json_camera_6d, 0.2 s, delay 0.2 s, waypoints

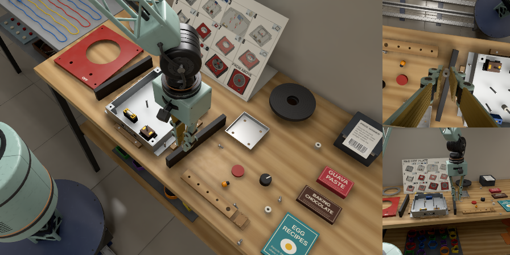R -19 37 977, 1 57 82, -74 -55 39, 16. Base. Camera 947, 0 -55 -84
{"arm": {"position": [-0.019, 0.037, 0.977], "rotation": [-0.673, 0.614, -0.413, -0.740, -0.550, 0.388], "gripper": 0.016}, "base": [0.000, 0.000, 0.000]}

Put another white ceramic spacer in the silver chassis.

{"arm": {"position": [-0.042, -0.064, 1.034], "rotation": [-0.671, 0.622, -0.403, -0.741, -0.560, 0.369], "gripper": 0.010}, "base": [0.000, 0.000, 0.000]}
